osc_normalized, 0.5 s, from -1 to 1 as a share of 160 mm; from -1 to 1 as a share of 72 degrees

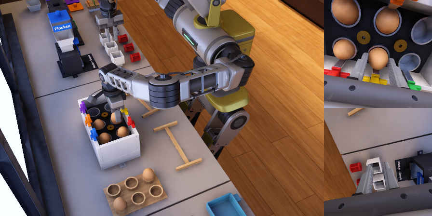R 308 -361 220, 0 0 -100, 100 0 0, 22. L 427 15 128, -1 0 -100, 0 -100 0, 41. Base. Camera 629 900 1070, -29 -64 -71, -91 41 0

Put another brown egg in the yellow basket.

[0.000, 0.000, 0.000, 0.000, 0.000, 0.000, 0.60, 0.000, 0.001, -0.075, 0.000, 0.000, 0.000, -0.02, 0.000, 0.000, 0.000]
